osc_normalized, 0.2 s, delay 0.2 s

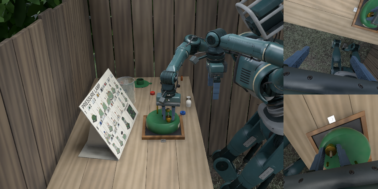R 481 85 95, 0 0 -100, 99 -15 -1, 32. L 314 273 332, 0 0 -100, 0 -100 0, 110. Base. Camera 536 1389 881, 5 -89 -45, -100 -3 -4

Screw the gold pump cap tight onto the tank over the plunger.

[-0.001, 0.001, -0.001, 0.001, 0.000, 0.603, 0.42, 0.000, 0.000, 0.000, 0.000, 0.000, 0.000, -1.00, 0.000, 0.000, 0.000]
